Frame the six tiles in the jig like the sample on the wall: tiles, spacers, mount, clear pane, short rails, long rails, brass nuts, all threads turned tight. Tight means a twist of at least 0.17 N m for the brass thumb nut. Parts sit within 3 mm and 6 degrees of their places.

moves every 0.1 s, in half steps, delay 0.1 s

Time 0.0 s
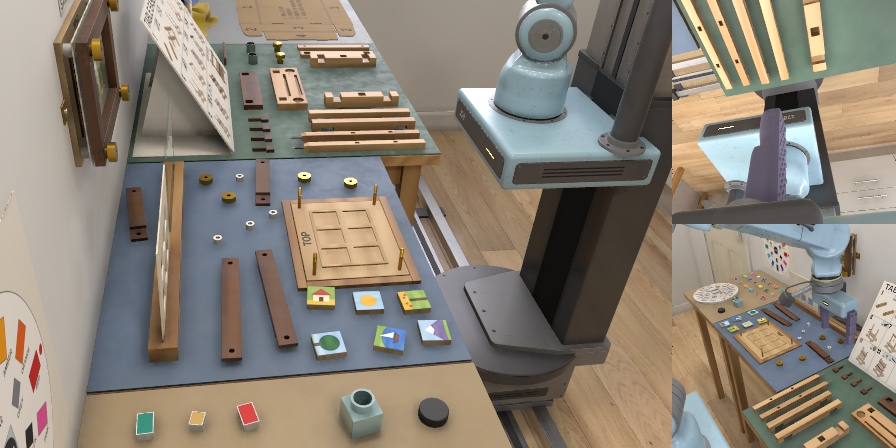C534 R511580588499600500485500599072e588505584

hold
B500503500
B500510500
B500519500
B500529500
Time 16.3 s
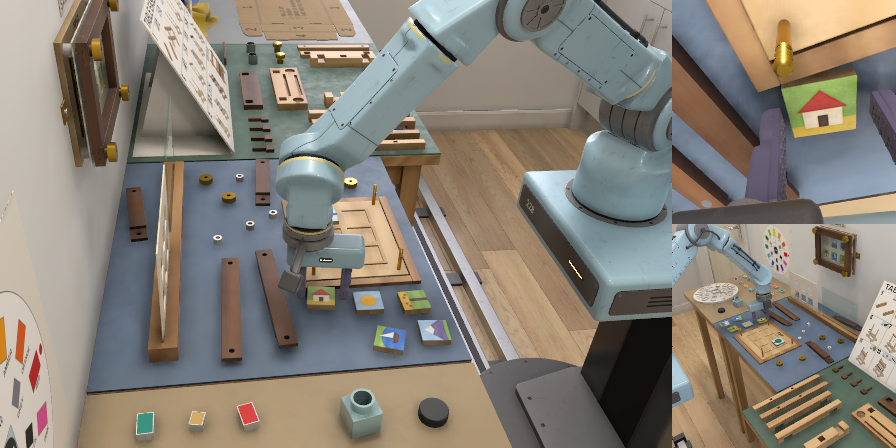C534 R497658429499600499600501501049e554550440

hold
hold
R501500502500500500487
hold
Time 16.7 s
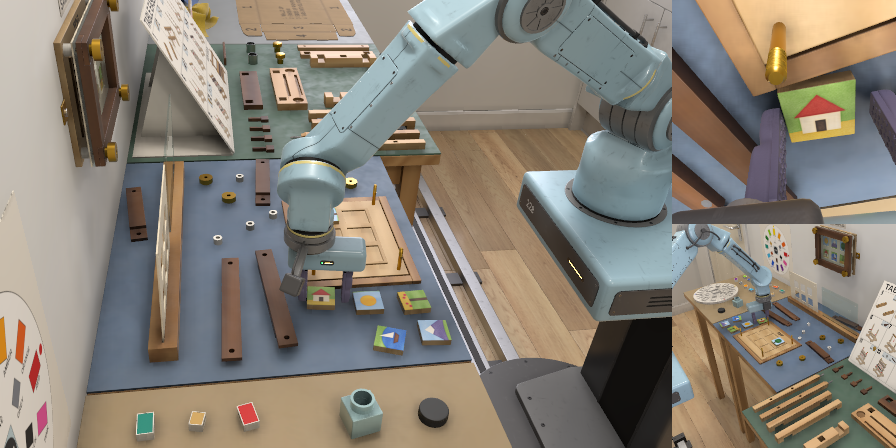C534 R497658428499600499600501501049e554550440

R500500500
R500502500499500498493
hold
hold
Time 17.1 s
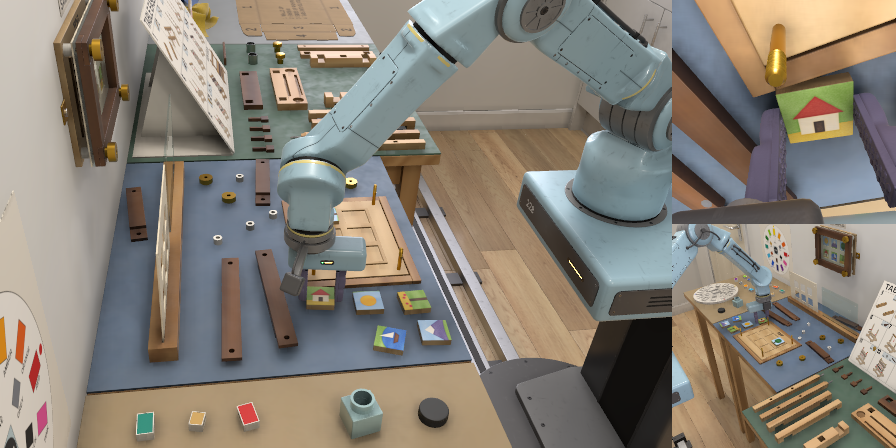C534 R497658428499600499600501501040e554550440

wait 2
R500490500
R500478500500498500500
R506460504501488502500
R513450512503472501500
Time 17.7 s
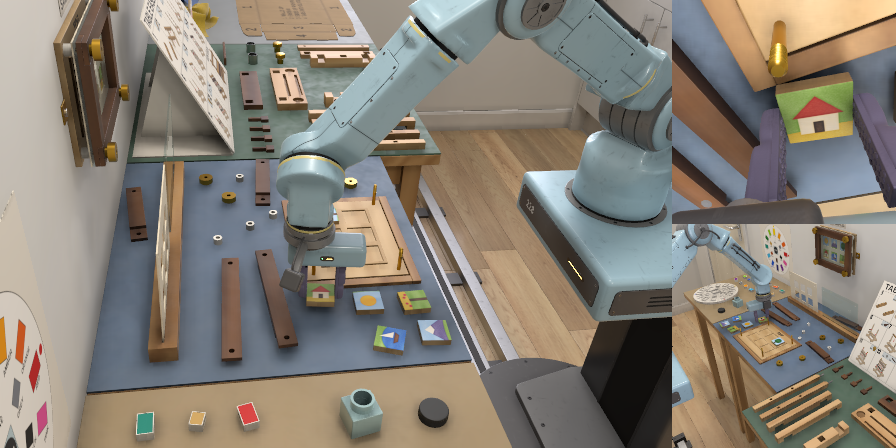C534 R497656429499600499600501502039e555549440

R524462523502450499500
R534482531504430499500
R538494536504420499500
R538498536504420499500
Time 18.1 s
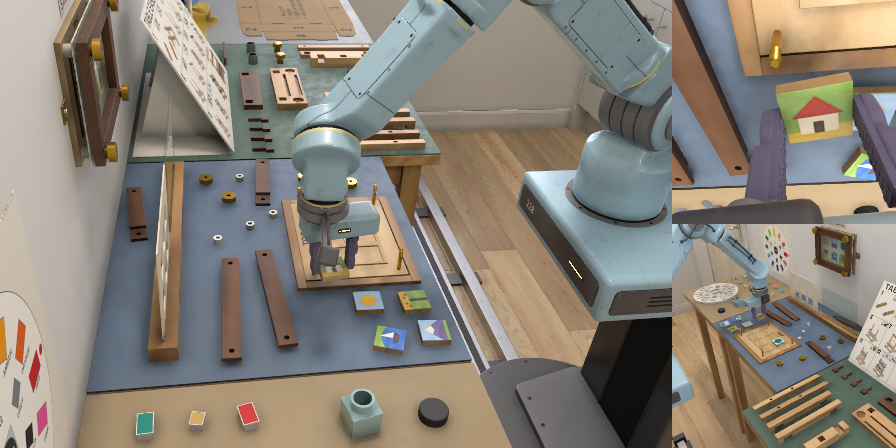C534 R502649433499600501593501537039e558540446

R538500536504420500500
R538500534503420501500
R538500534502420499500
R538500536504420499500
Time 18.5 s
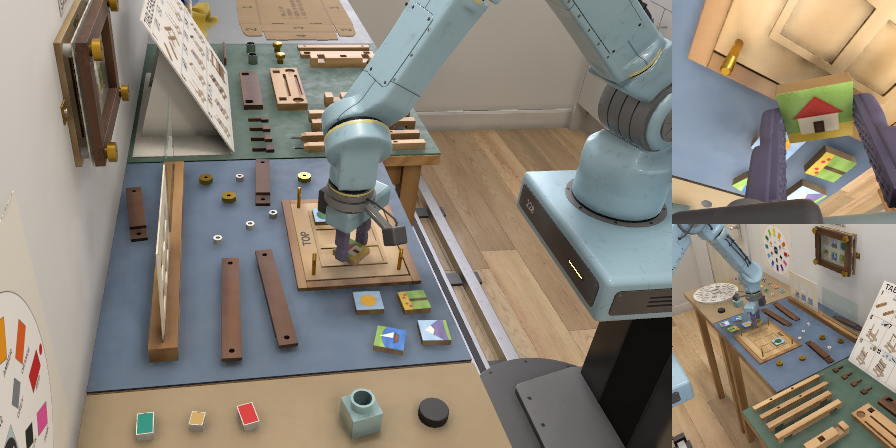C534 R511648441497600503554499584039e560534455

R540502536504420499500
R537504533504424499500
R524516523502448499500
R513526510500474500500
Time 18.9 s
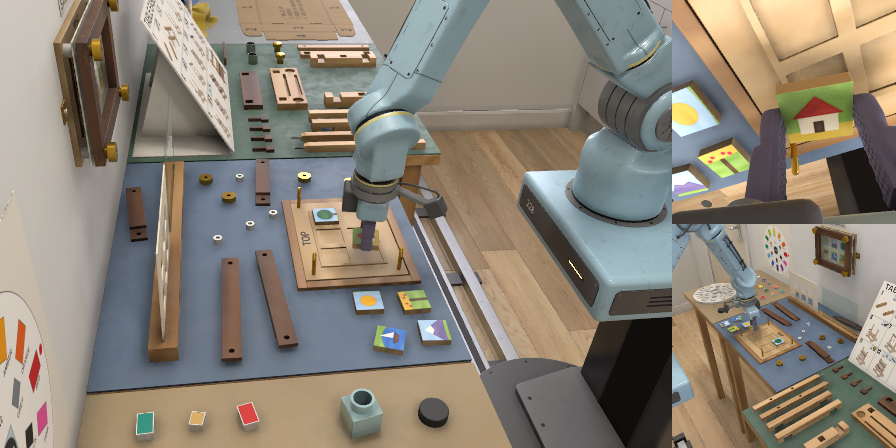C534 R519649449496600504497496600039e561530464

R506522504500490500500
hold
R500500500
hold
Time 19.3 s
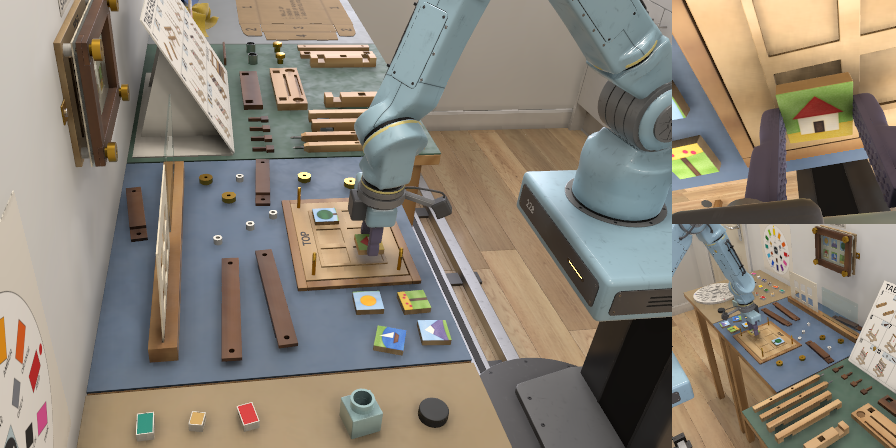C534 R521653450495600503484496599039e559531464

hold
hold
R500508500
R500516500
R500516500
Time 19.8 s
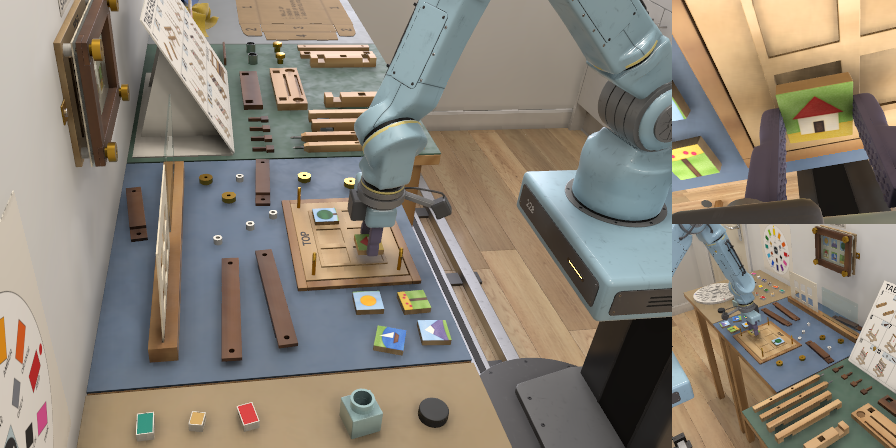C534 R521654450495600504485496599039e559532464

R500510500
R502504499
R503502497
R504502499499500496500
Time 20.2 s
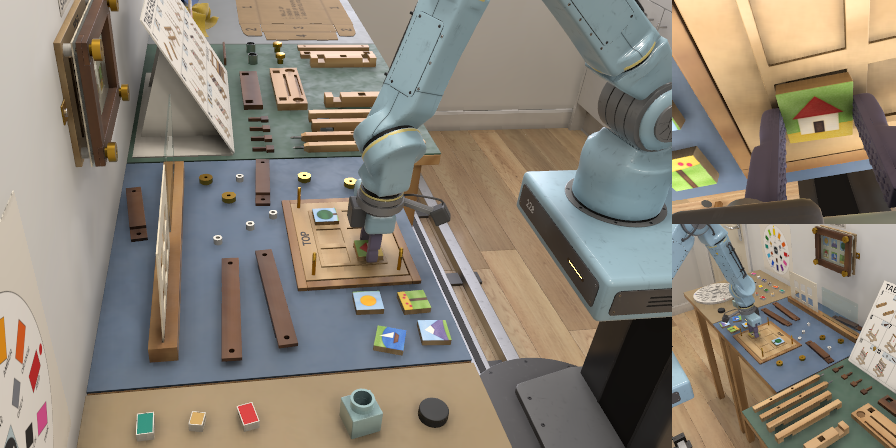C534 R521656450495600503485496599039e558533463

R502502499496500495500
R498502501495500493500
R498502501495500493500
hold
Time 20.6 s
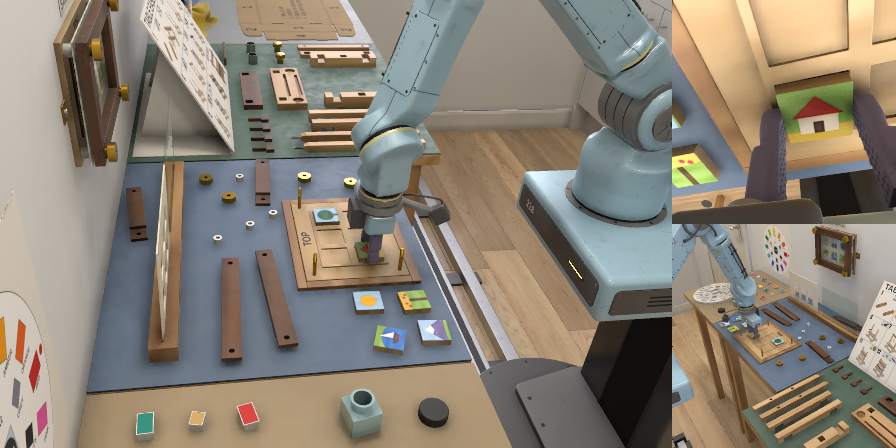C534 R521656450499600501484498599039e556534466

R500500500497500499500
hold
hold
R500500500500500500510
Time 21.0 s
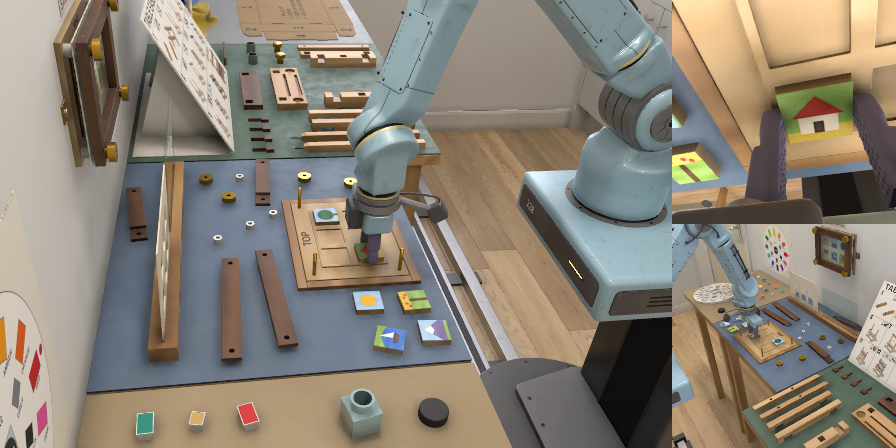C534 R521657450500600499484501599039e555534468

R500500500500500500506
hold
hold
hold
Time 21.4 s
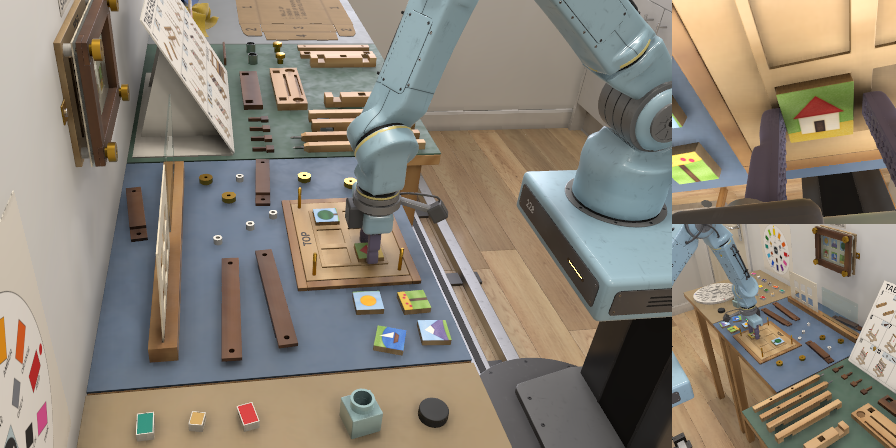C534 R521657450500600499484501599045e555534468

hold
R500490500
R501476497
R504458494
R511450485502498499504
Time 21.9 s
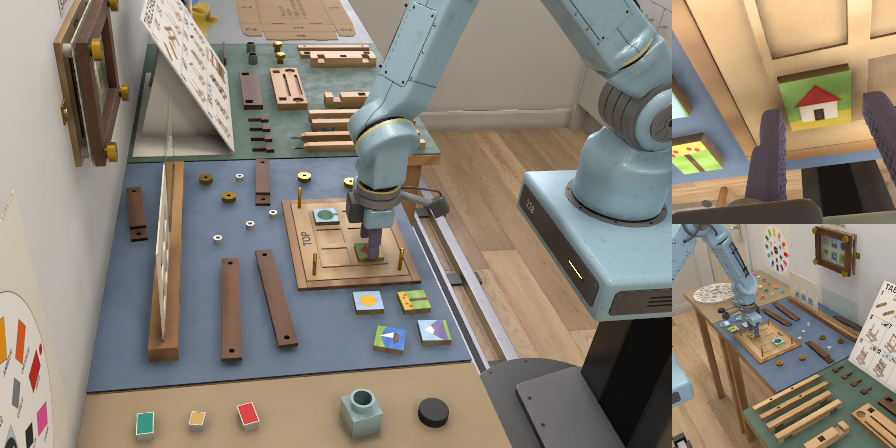C534 R521653449500600499484501599045e557533469

R525460460
R538476435501498502500
R546490421
R548498420498498501500
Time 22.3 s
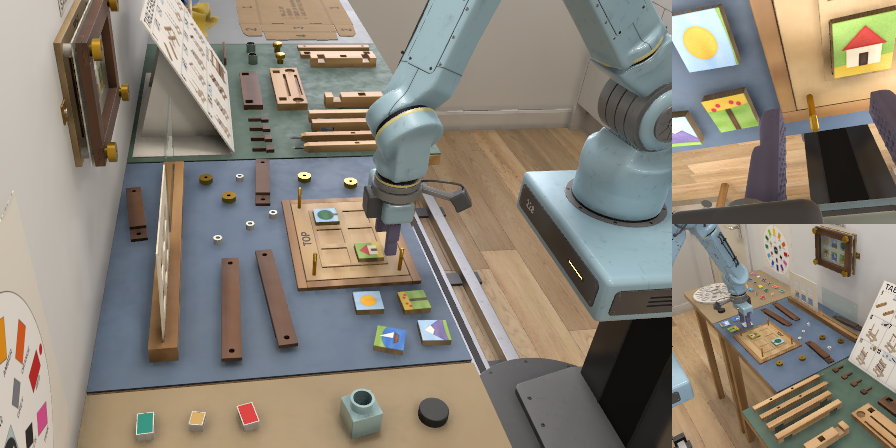C534 R528645439500600500483500599049e564527464

R544510428500498500500
R538518439500498500500e508512456
R523528461e496516469
R508530484e487518479
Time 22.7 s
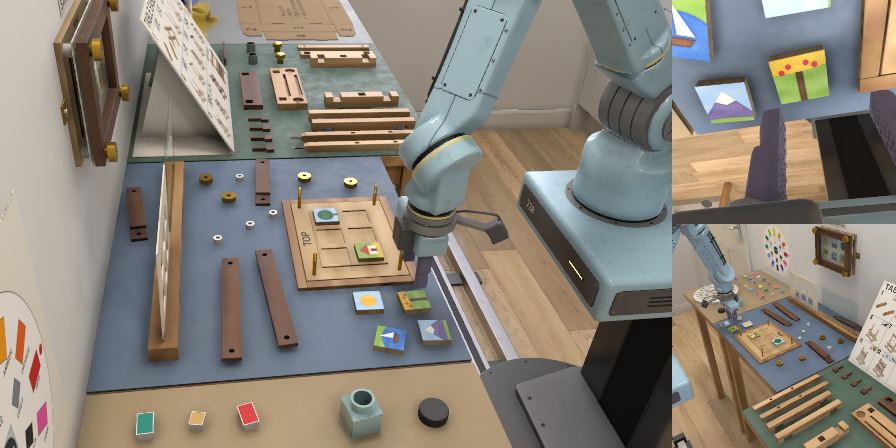C534 R537648424499600500482500598049e568527454

R502520495e492512490
Re497504499
hold
hold
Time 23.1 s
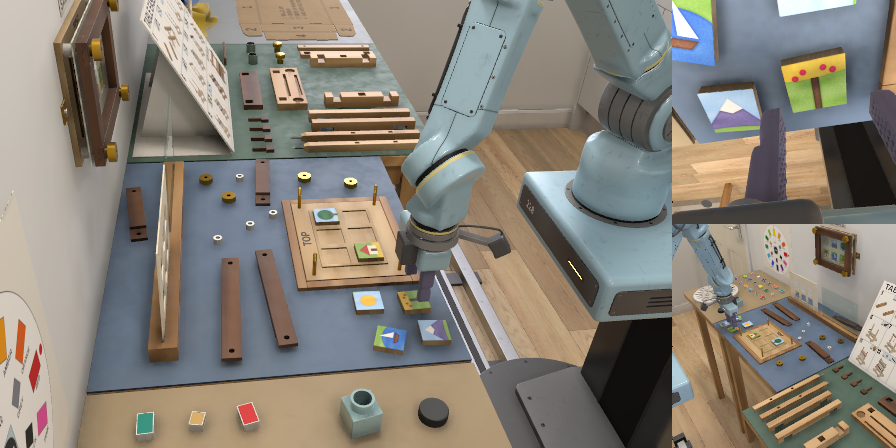C534 R537651423499600499482500598049e567530451

R500518500501498502500
R500536500
R500536500
R498526501
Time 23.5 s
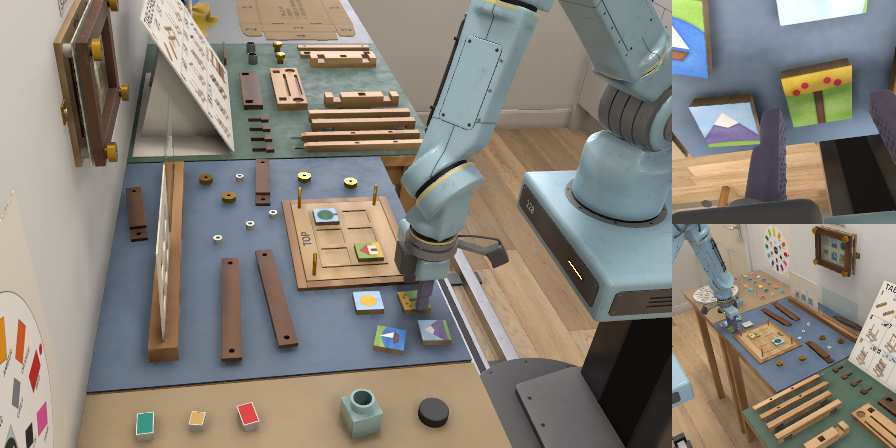C534 R537656423499600500481500598049e565532449

R499514503
R499504503
hold
hold
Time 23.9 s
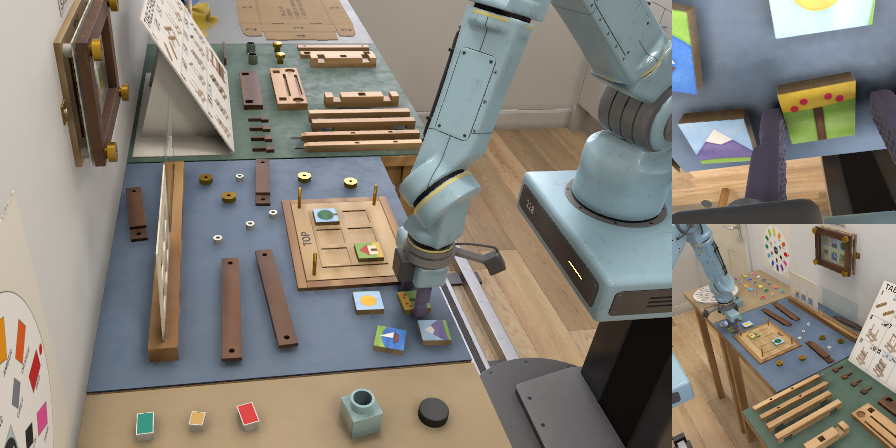C534 R537659423499600500481500598049e563535447

R500500500500500500487
hold
hold
hold
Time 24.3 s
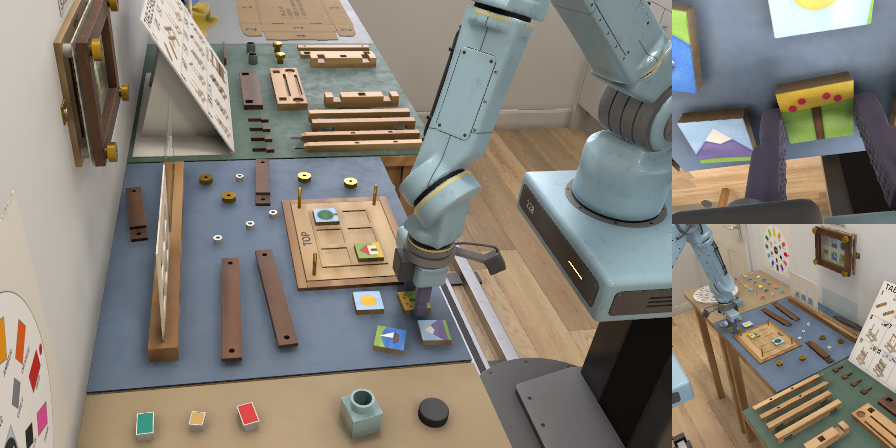C534 R537659423499600500481500598040e563535447

R500500500500500500494
R500500500500500500494
hold
hold
R500466504500494500500
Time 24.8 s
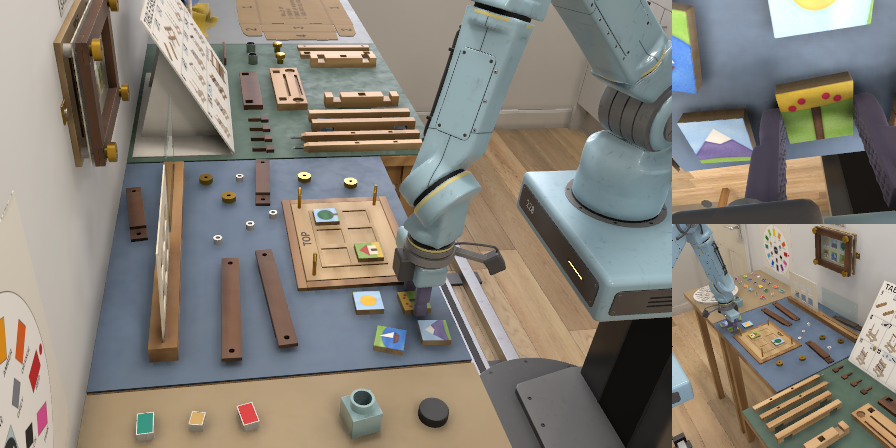C534 R537659423499600500481500598039e563535447

R496434510500484500500
R489428530498458501500
R481448549500430500500
R476468564501410502500
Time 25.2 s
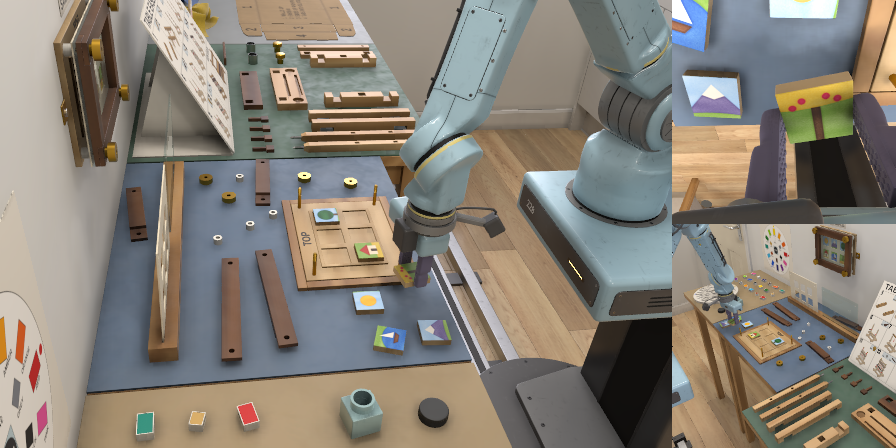C534 R535647428498600499459500591039e567528455

R476486570499398503500
R476498568499398503500
R475500571499398503500
R477500565499404503500
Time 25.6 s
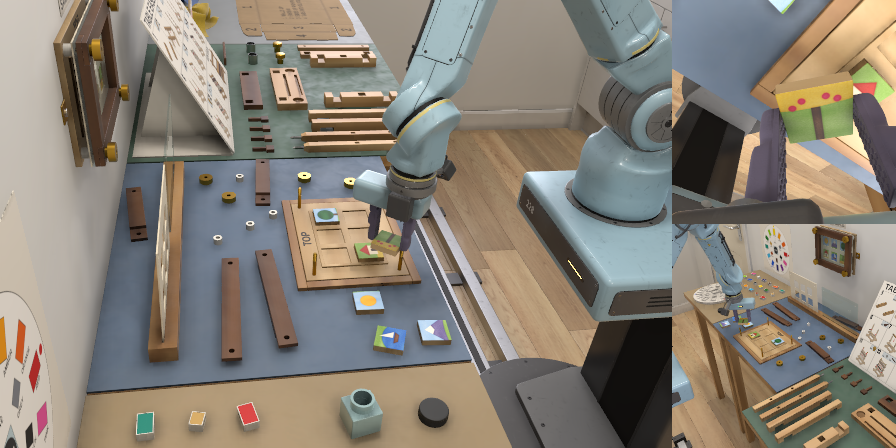C534 R530644443497600498408498538039e564525474

R476502564499406503500
R479502560498410501500
R479500560498410501500
R479500560498414501500
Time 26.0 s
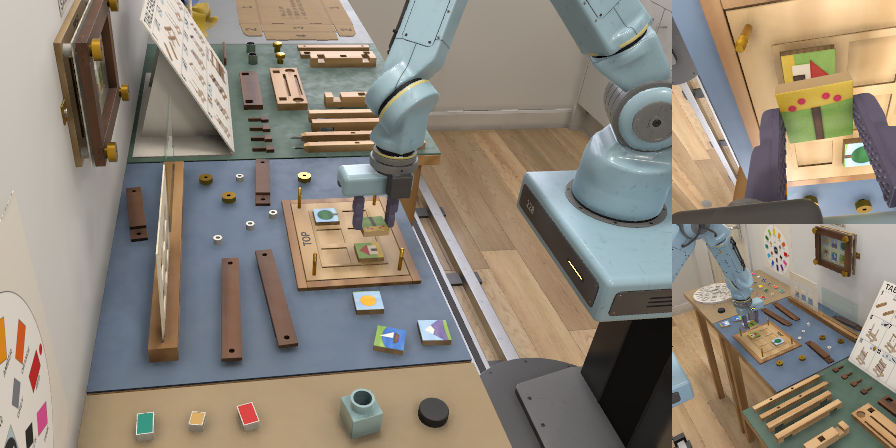C534 R525644457498600496405497469039e560527492

R480500558498414501500e491524585
R482500557498416501500e491538601
R481500559498414501500e492554618
R478500558497416499500e494566619
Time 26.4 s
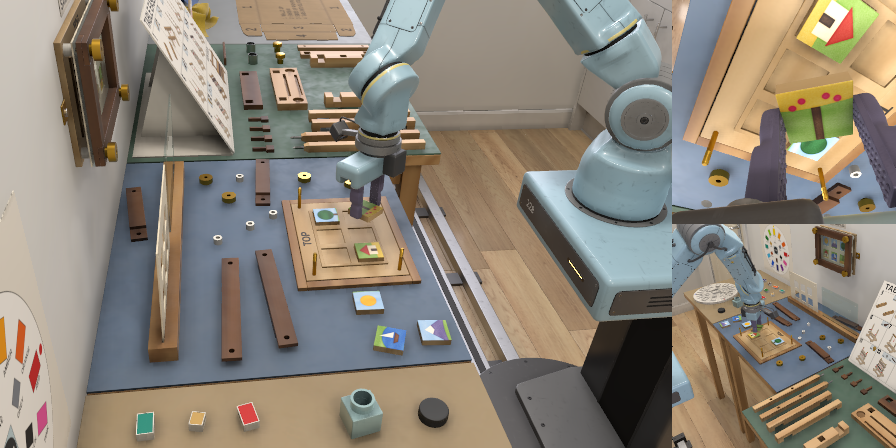C534 R521644470500600495444496417039e558533512

R479504556499418498500e497568605
R479520556500420500500e495558573
R483534550498428501500e492544544
R490542530498456501500e487536520
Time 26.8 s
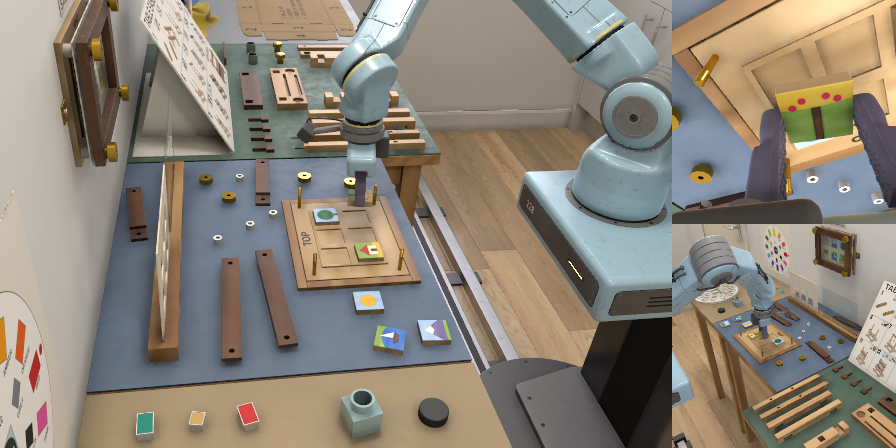C534 R517647483504600496502496400039e558547534

R497540510500482500500e483530505
R498524501
hold
hold
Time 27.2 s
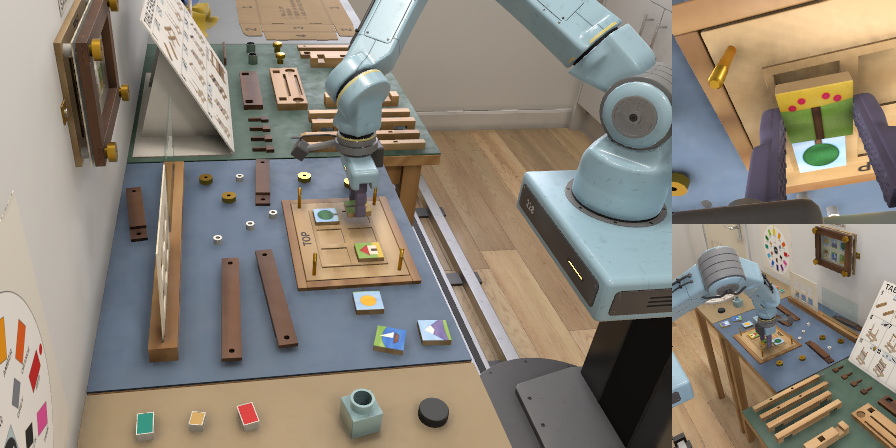C534 R516653486505600496516495401039e555553537

R500508500
R500516500501500502500
R500516500
R500510500
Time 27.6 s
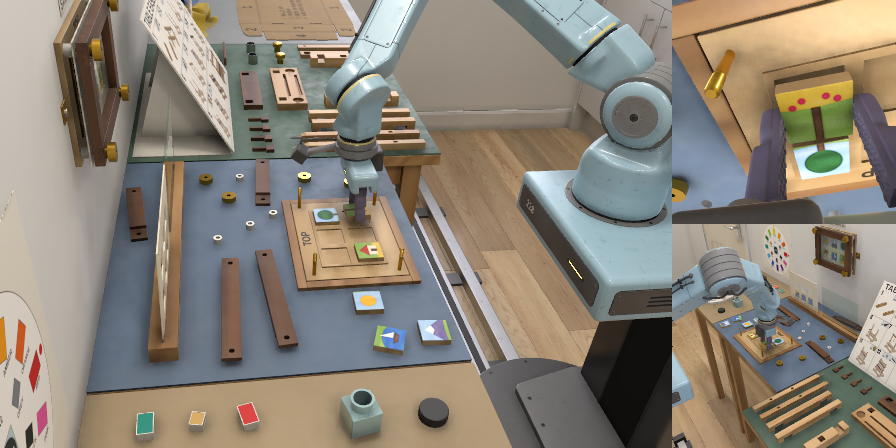C534 R516655486504600496516496401039e554554537

R499504503
R497502503
R498502501503500501500
R500502500504500505500
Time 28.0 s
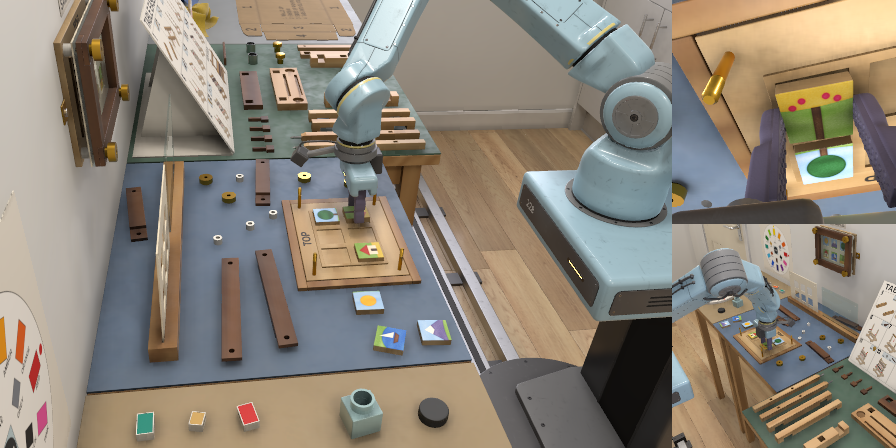C534 R515657486504600497516496401039e554555537

R500502500505500507500
R502502499505500507500
hold
R500500500501500502500
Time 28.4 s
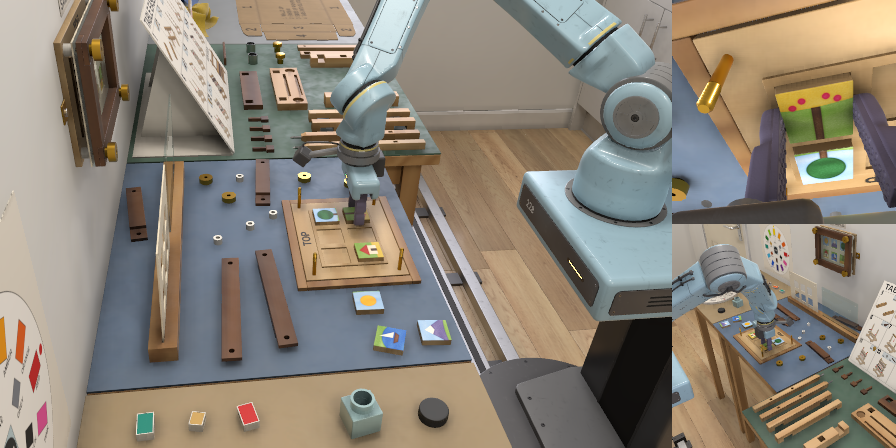C534 R516657486499600500516500401039e553553534

hold
hold
R500500500500500500510
R500502500500500500506
hold
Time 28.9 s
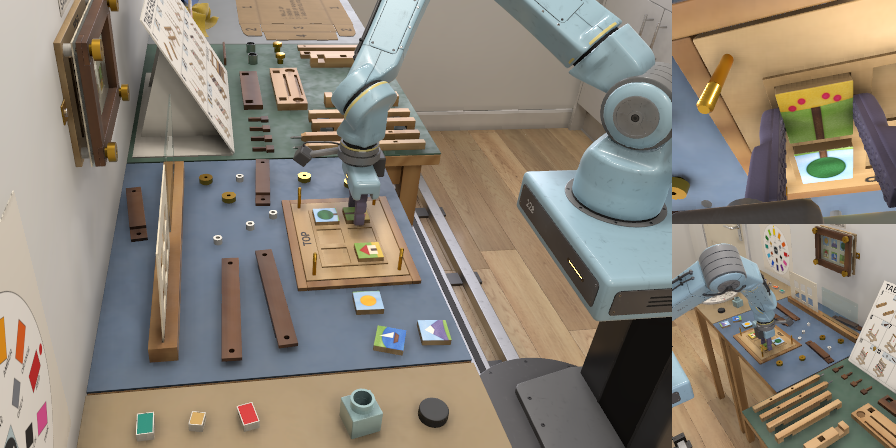C534 R516657486499600500516500401039e553553534

R500500500
hold
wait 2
R500488500
R501474497500500500504
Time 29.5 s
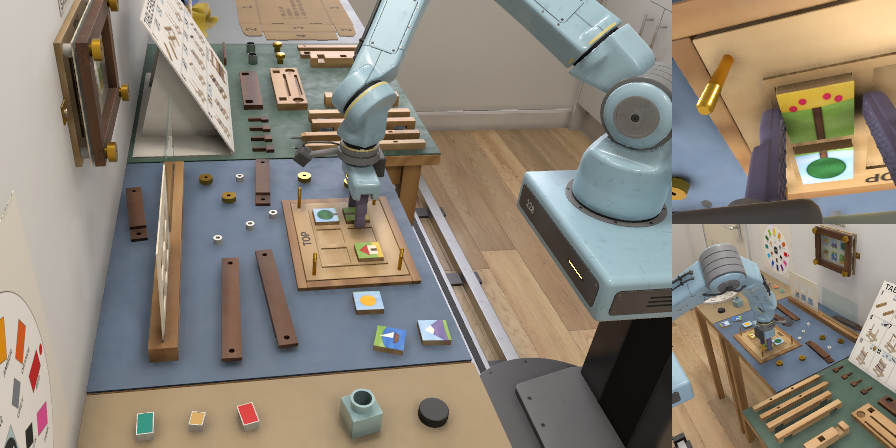C534 R516657486499600500516500401045e553553534

R501460487
R502456467
R503470434500502500500
R506490407e469500444
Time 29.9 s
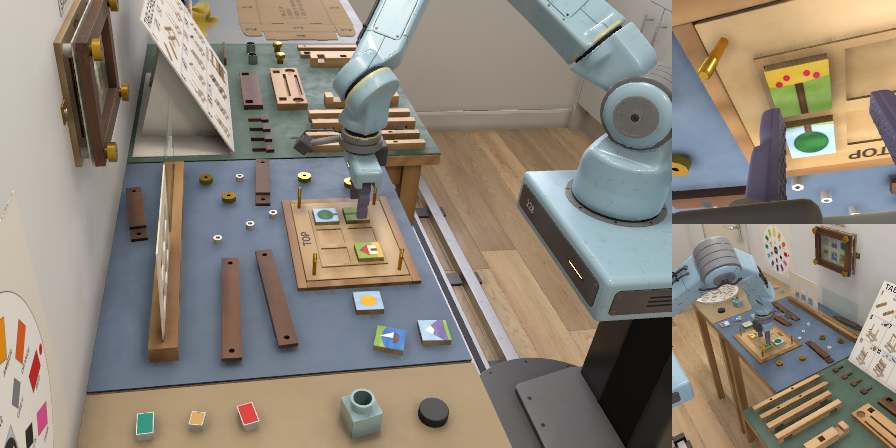C534 R516649482499600500516500401049e556547532

R507498396e460512439
R509500393500502500500
R508500391500504500500
R508500391
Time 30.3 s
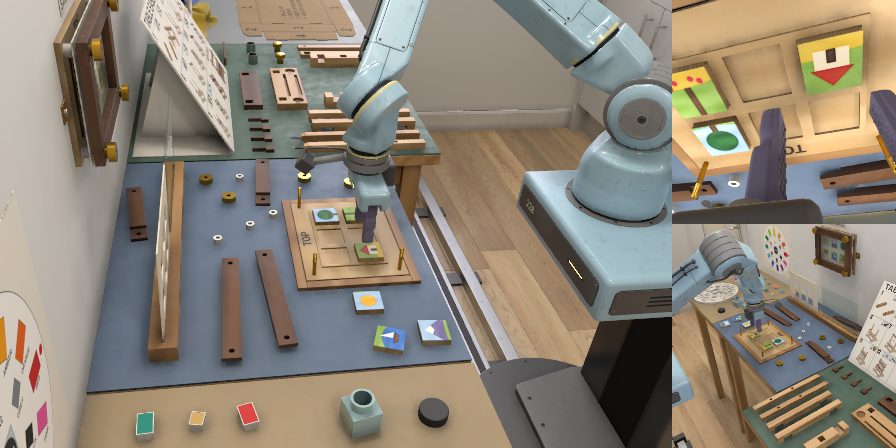C534 R517648461499600500514500401049e548548518

R506500396500502500500
R507504400e473520427
R505514433
R502522469
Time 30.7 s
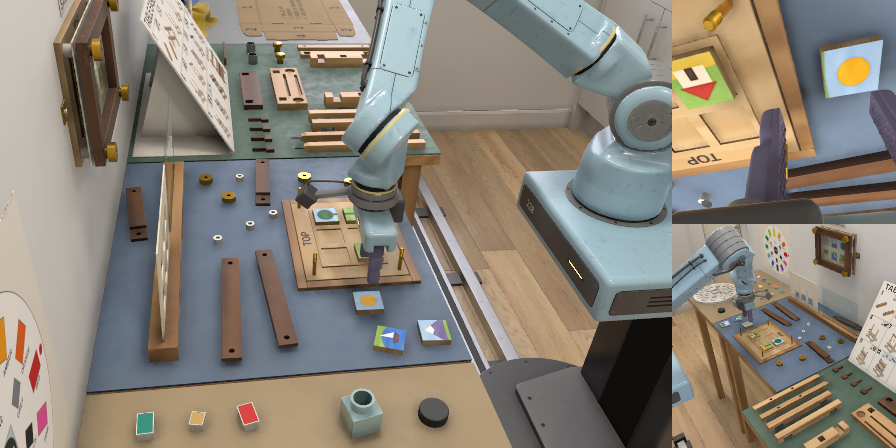C534 R518648440499600501512501401049e541551500

R500516489
hold
R500500500500502500500
hold
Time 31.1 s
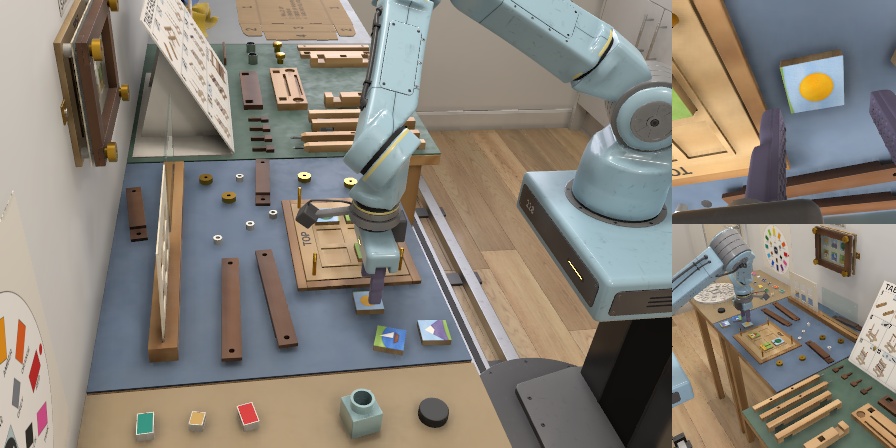C534 R519651433499600500512500401049e539554496

hold
R499518503
R499536503
R498538501
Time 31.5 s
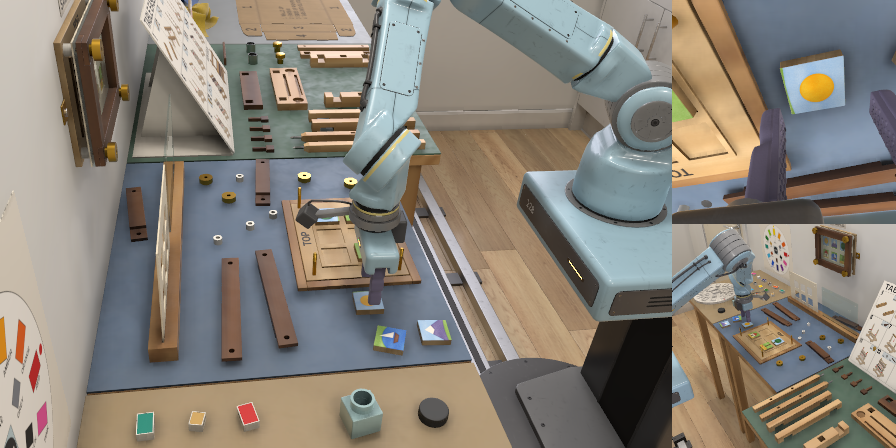C534 R519653433499600500511501401049e539555496

R499526498
R499514498
R500506496
R501500497
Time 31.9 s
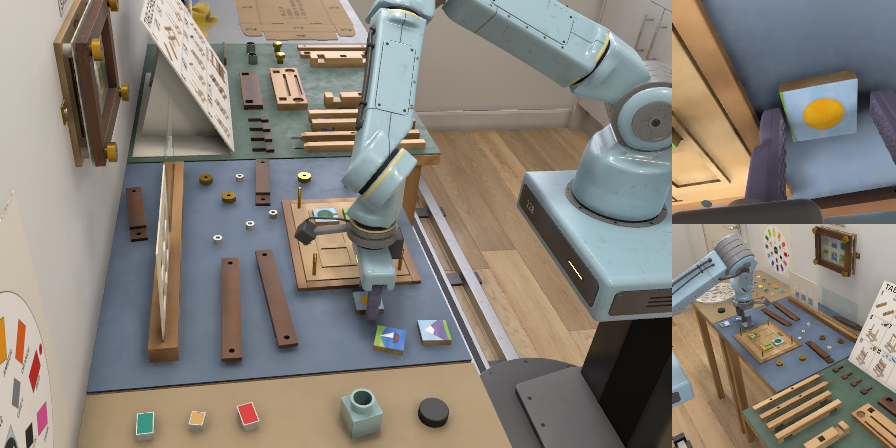C534 R518659433499600500511501401049e536559495

hold
R500500500500500500487
R500500500
hold
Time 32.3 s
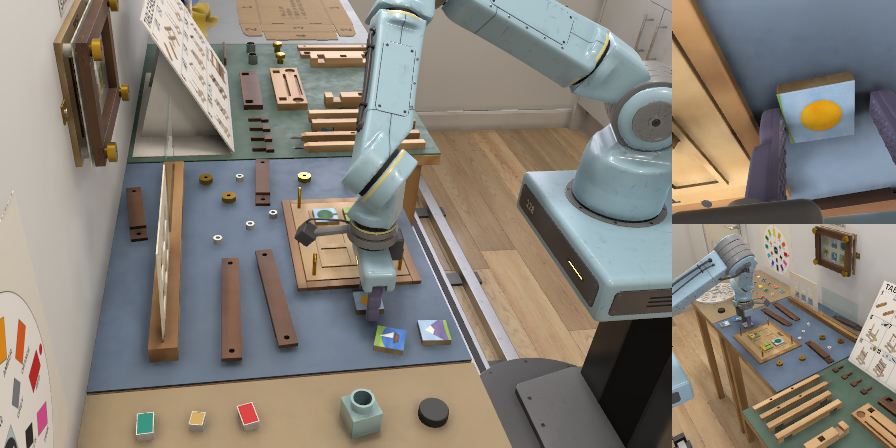C534 R518659433499600500511500401047e536559494

hold
R500500500500500500494
R500500500500500500494
hold
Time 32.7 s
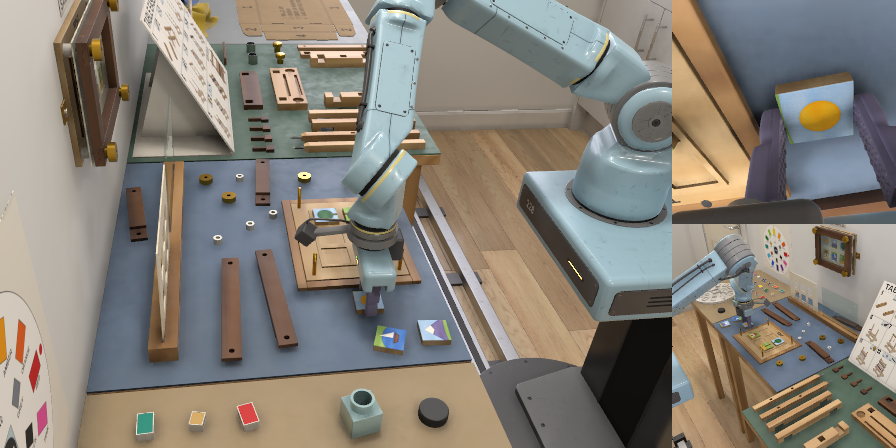C534 R518659433499600500511501401039e536559494

hold
R499472503500506500500
R499446507498516501500e517470521
R495448519497538499500
R490470530497560499500
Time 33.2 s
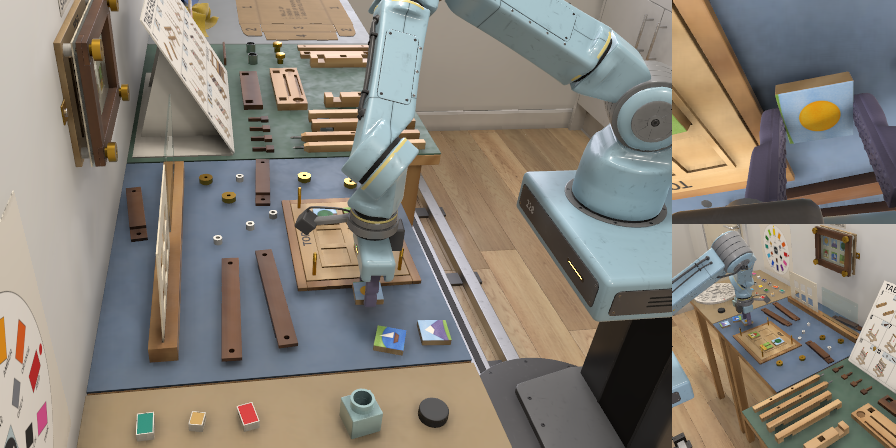C534 R518653433499600500506500400039e538555497

R488486535497572499500
R491496536497576499500
R489500537497576499500e511490528
R491500536498574501500e512490523
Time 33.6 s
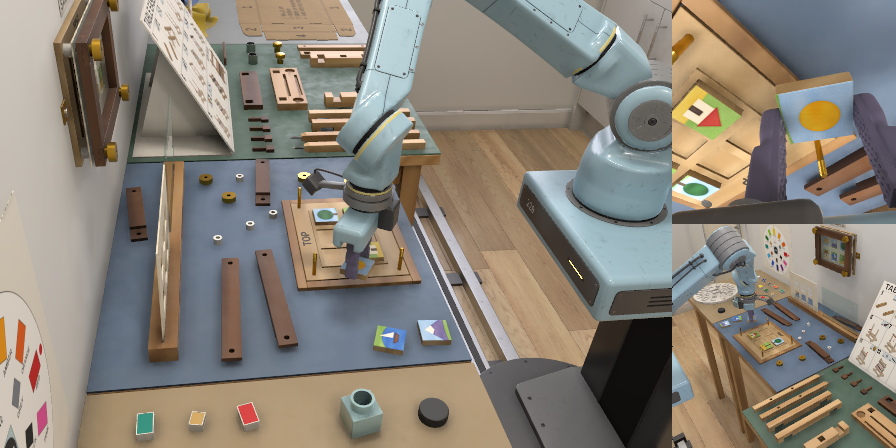C534 R516649441499600498456498410039e542550502

R490500539498576501500e513488523
R488500535496576500500
R488502535496576500500
R490506534498570501500
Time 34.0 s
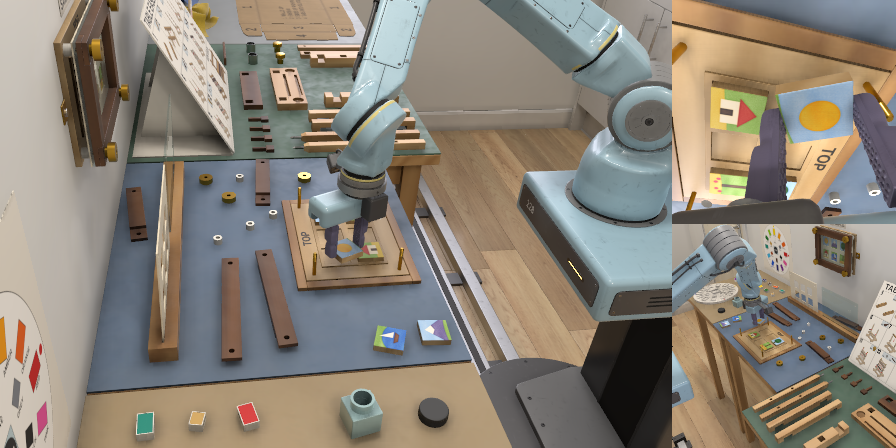C534 R514649448497600496414496448039e545548507

R495518524500548500500
R497526510500524500500
R499520503
hold
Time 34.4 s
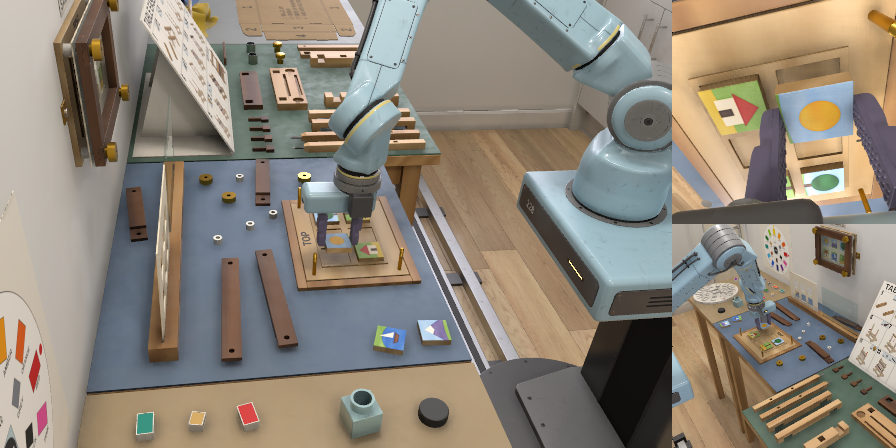C534 R512652454496600496402495483039e545548508

R501500502500500500500
hold
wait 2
R500508500
R500516500
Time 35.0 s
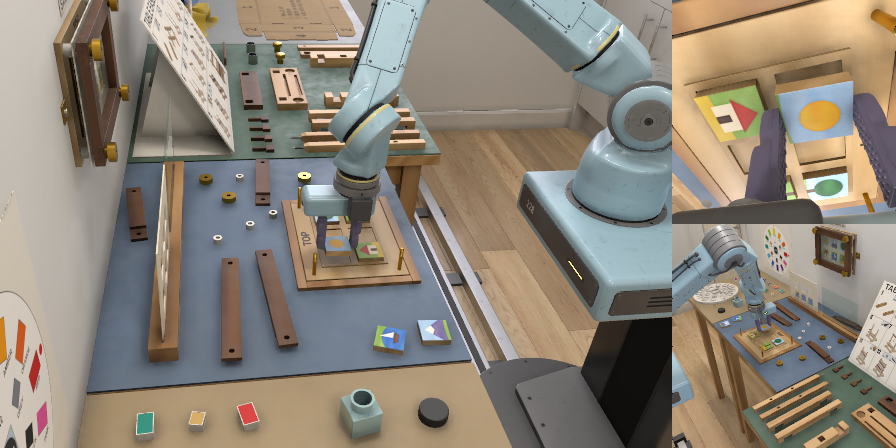C534 R512653454496600496401495484039e545548508

R500516500499502498500e491516506
R500510500
R501506502
hold
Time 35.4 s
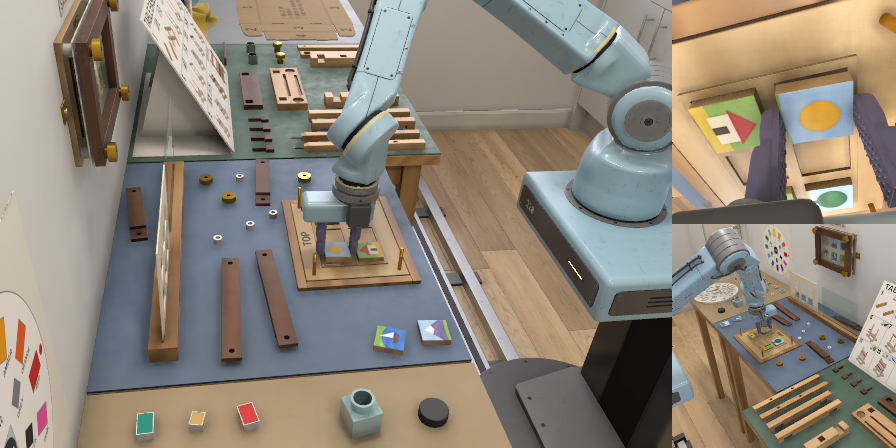C534 R512656454496600496401496485039e543551509

R501500502502500499500
R501502502505500496500
R500502500507500495500
R500504500507500495500
